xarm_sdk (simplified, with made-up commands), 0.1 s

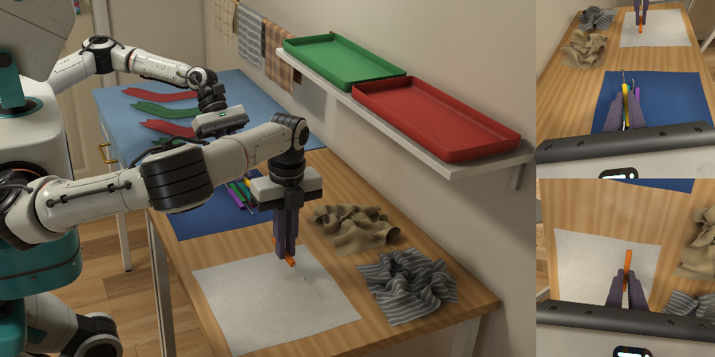R 507 -262 835, 0 0 -100, 100 0 0, 10. L 532 36 843, 14 -70 -70, -98 -19 0, 10. Base. Camera 96 -1138 1554, 34 80 -50, 92 -39 0
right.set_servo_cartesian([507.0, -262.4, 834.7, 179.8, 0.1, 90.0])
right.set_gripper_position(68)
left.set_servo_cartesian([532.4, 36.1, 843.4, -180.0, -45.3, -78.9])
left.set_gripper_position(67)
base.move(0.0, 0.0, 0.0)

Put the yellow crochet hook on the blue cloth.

right.set_gripper_position(48)
left.set_servo_cartesian([520.8, 39.5, 841.4, -180.0, -45.3, -86.4])
left.set_gripper_position(49)
base.move(-0.1, 0.0, 0.0)
